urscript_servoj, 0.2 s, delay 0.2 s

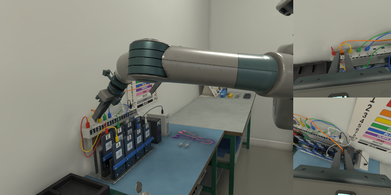R joints 88 33 -75 108 -123 84 -119, 734 -107 342, 63 13 -77, 20 -98 0, 12. L joints 104 38 -110 90 -117 54 -115, 837 250 285, 67 0 -75, -1 -100 0, 16. Torso joints 705. Base. Camera 159 961 566, 49 -85 -21, -87 -49 -5
servoj([1.5345, 0.5790, -1.3158, 1.8785, -2.1456, 1.4605, -2.0809]) # right
rq_move(231) # right
servoj([1.8104, 0.6670, -1.9273, 1.5777, -2.0501, 0.9480, -2.0112]) # left
rq_move(223) # left
set_torso([0.705])
set_base([0.000, 0.000, 0.0000])

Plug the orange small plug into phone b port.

servoj([1.5337, 0.5802, -1.3162, 1.8801, -2.1462, 1.4600, -2.0800]) # right
rq_move(255) # right
servoj([1.8014, 0.6641, -1.9284, 1.5706, -2.0571, 0.9407, -2.0096]) # left
rq_move(255) # left
set_base([0.000, 0.000, -0.0001])
